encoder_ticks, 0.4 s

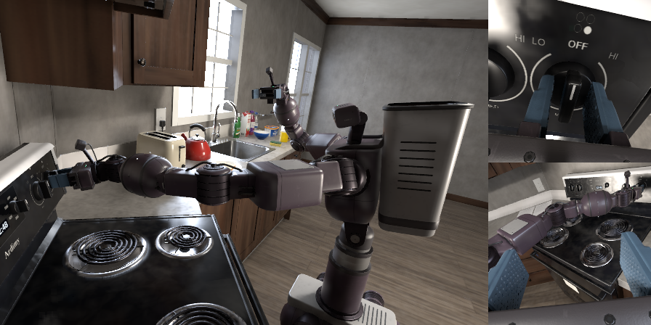R joints 74 49 -13 113 -65 55 -4, 524 -59 1406, 1 100 -7, 99 -2 -14, 94. L joints 76 64 -66 50 10 -46 -91, 857 642 1115, 70 69 -19, 71 -71 1, 32. Torso joints 218. Camera 15 1095 1475, 42 -86 -30, -88 -47 11
2892,2603,1903,3331,1314,2669,2003,94,2915,2778,1297,2611,2162,1529,1015,32,218

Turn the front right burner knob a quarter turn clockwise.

2892,2603,1903,3331,1314,2670,2002,94,2915,2778,1296,2611,2162,1529,1015,0,218
